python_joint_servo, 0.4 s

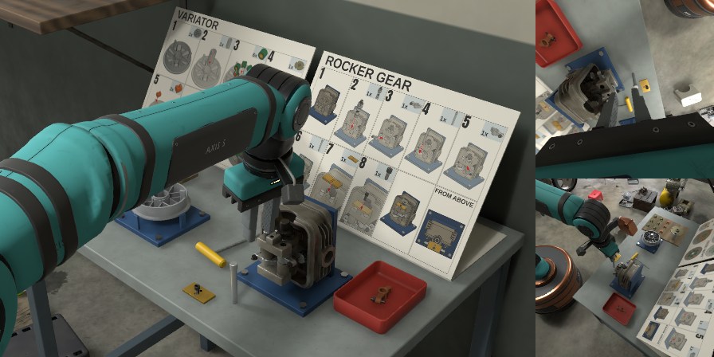R joints -12 3 97 9 74 -69, 691 167 155, 7 17 -98, -98 21 -3, 25. Camera -2 -428 756, 67 56 -49, 64 -77 0
arm.servo_j([-0.207, 0.055, 1.695, 0.158, 1.290, -1.196])
arm.gripper.move(0.025)

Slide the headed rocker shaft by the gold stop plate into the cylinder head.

arm.servo_j([-0.251, 0.053, 1.784, 0.194, 1.194, -1.096])
